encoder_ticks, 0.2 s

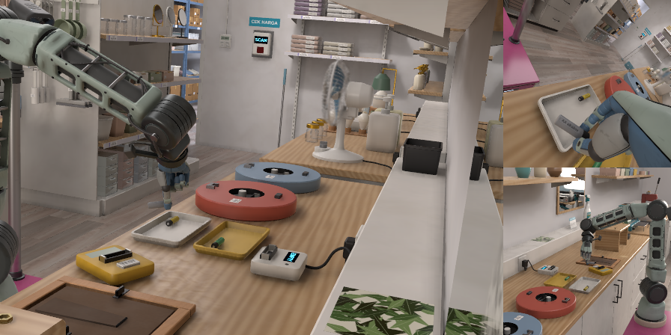R joints -31 -3 -27 117 36 78 -122, 636 47 966, 7 3 -100, -39 92 0, 2, tips 13 29 104, 14 50 105, 6 38 53, -9 35 47, -18 35 43. Camera 1155 -1060 1321, -29 93 -21, 95 31 8
1700,2017,1741,3378,2455,2938,655,2,13,29,104,14,50,105,6,38,53,-9,35,47,-18,35,43

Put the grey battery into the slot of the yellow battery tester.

1733,2049,1710,3354,2374,3066,484,0,15,45,98,16,35,100,6,37,54,-9,35,47,-18,34,43
